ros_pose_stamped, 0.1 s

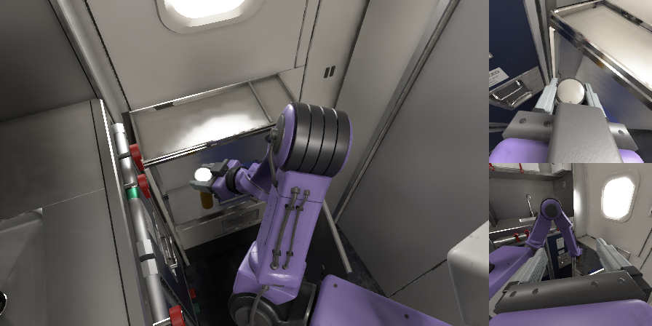R 365 -22 731, -18 98 -7, 97 19 15, 94. L 330 525 355, 6 84 -53, 100 -8 -1, 50. Camera -65 223 1131, 52 23 -83, 41 -91 0
right_pose: {position: {x: 0.3646, y: -0.0220, z: 0.7310}, orientation: {x: -0.426, y: -0.595, z: -0.475, w: 0.490}}
right_gripper: {position: 0.0940}
left_pose: {position: {x: 0.3304, y: 0.5251, z: 0.3545}, orientation: {x: -0.644, y: -0.593, z: -0.354, w: 0.330}}
left_gripper: {position: 0.0496}

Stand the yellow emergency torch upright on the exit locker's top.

right_pose: {position: {x: 0.3644, y: -0.0222, z: 0.7311}, orientation: {x: -0.426, y: -0.594, z: -0.475, w: 0.490}}
left_pose: {position: {x: 0.3451, y: 0.5112, z: 0.4275}, orientation: {x: -0.580, y: -0.657, z: -0.320, w: 0.359}}
left_gripper: {position: 0.0399}
